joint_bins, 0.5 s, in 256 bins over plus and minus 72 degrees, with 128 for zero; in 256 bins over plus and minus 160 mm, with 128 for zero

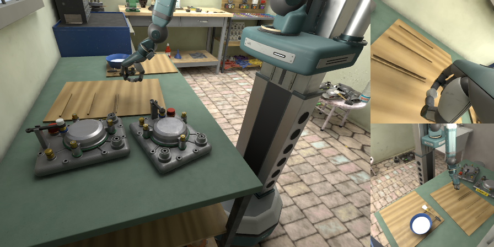R joints 36 51 112 -20 0, 507 -303 877, 0 0 -100, 81 -59 0, 6, tips 18 32 106, 18 60 108, 7 45 63. Torso joints 746. Base. Camera 695 500 1251, -40 -70 -59, -88 47 6

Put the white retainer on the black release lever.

114 112 144 128 127 0 128 128 128 128 128 128 128 128 128 128 128 128 128
